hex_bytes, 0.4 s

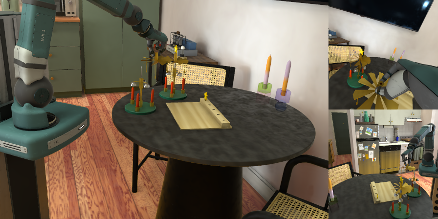R -19 281 1399, -4 90 44, 95 -11 31, 4, tips 15 33 124, 16 59 126, 7 45 63. Base. Camera 1296, 2 36 93, 100 -5 0

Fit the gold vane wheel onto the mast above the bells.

8E65A989A8D87D9774FFF800800800800800800800800800800800800
